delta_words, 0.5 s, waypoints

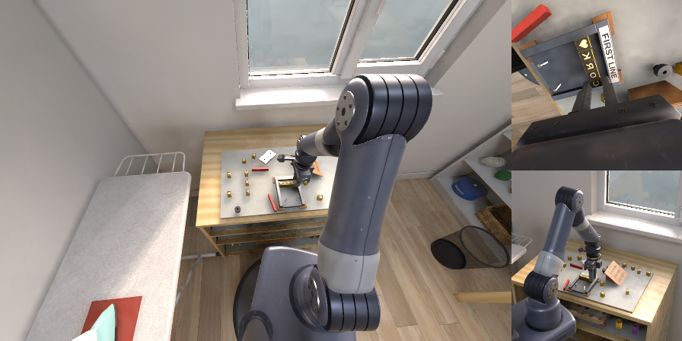R 178 671 413, 0 100 -1, -10 1 100, 23. Base. Head 15 55. Camera 724, 0 82 57, 100 0 0

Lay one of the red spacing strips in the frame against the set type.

R left 40 up 20 near 30 ccw 5 B500500500
